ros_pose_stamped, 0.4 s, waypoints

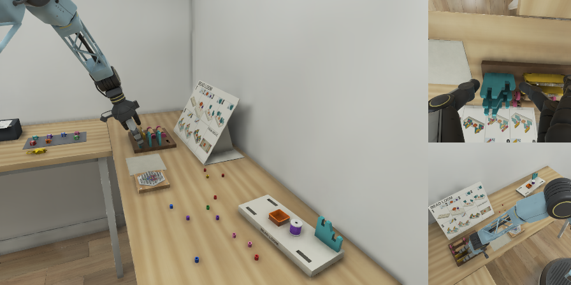R 704 436 62, 33 -8 -94, 24 97 0, 83, tips 0 -54 176, 30 124 157, 0 52 178, -30 122 159. Base. Camera 283 -665 529, 56 73 -40, 80 -61 2
pose: {position: {x: 0.7038, y: 0.4362, z: 0.0620}, orientation: {x: 0.120, y: 0.977, z: -0.020, w: 0.174}}
gripper: {position: 0.0830}
thumb: {thumb_x: 0.0000, thumb_y: -0.0542, thumb_z: 0.1755}
index: {index_x: 0.0303, index_y: 0.1245, index_z: 0.1567}
middle: {middle_x: 0.0000, middle_y: 0.0521, middle_z: 0.1779}
ring: {ring_x: -0.0303, ring_y: 0.1225, ring_z: 0.1590}
base: {forward: 0.0000, left: 0.0000, turn_left: 0.000}

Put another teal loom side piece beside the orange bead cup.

pose: {position: {x: 0.7043, y: 0.4358, z: 0.0600}, orientation: {x: 0.117, y: 0.979, z: -0.018, w: 0.168}}
gripper: {position: 0.0737}
thumb: {thumb_x: 0.0000, thumb_y: -0.0492, thumb_z: 0.1755}
index: {index_x: 0.0303, index_y: 0.1239, index_z: 0.1575}
middle: {middle_x: 0.0000, middle_y: 0.0471, middle_z: 0.1779}
ring: {ring_x: -0.0303, ring_y: 0.1245, ring_z: 0.1570}
base: {forward: -0.0002, left: 0.0000, turn_left: 0.000}
